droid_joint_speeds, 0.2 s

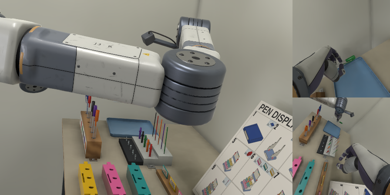R joints 84 36 -75 95 87 -65 0, 577 -55 1003, 0 0 -100, 52 86 0, 3, tips 15 34 124, 16 60 125, 6 44 74, -10 40 66, -21 39 60. L joints 50 29 -34 72 2 -92 85, 702 395 871, 21 4 -98, -34 -93 -11, 0, tips 17 -36 105, 19 -56 108, 7 -44 65, -9 -41 57, -21 -41 52. Torso joints 659. Camera 12 -866 1245, 50 84 -23, 87 -48 13

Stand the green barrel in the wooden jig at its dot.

[0.00, 0.00, 0.00, 0.01, -0.01, 0.00, 0.01, 0.97, 0.000, 0.000, 0.000, 0.000, 0.000, 0.000, 0.000, 0.000, 0.000, 0.000, 0.000, 0.000, 0.000, 0.000, 0.000, -0.35, 0.28, 0.40, 0.90, 0.18, -0.03, 0.25, 1.00, 0.000, 0.000, 0.000, 0.000, 0.000, 0.000, 0.000, -0.005, -0.007, -0.005, -0.004, -0.002, -0.001, -0.005, -0.004, 0.000]
